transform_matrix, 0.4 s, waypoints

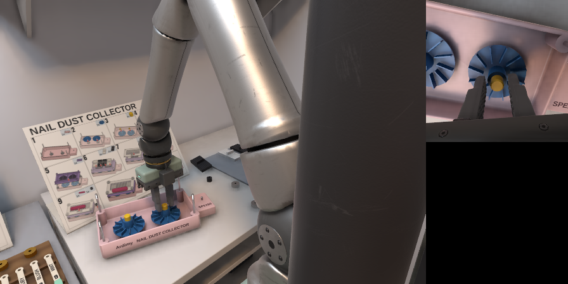R 463 -26 56, 0 0 -100, 0 -100 0, 26. Base. Camera -109 265 492, 71 -59 -39, -65 -76 -5
matrix: 1.000 -0.001 -0.002 0.463 -0.001 -1.000 0.004 -0.026 -0.002 -0.004 -1.000 0.056; gripper: 0.026
base: 0.000 0.000 0.000

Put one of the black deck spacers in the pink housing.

matrix: 1.000 -0.001 -0.004 0.463 -0.001 -1.000 0.002 -0.027 -0.004 -0.002 -1.000 0.073
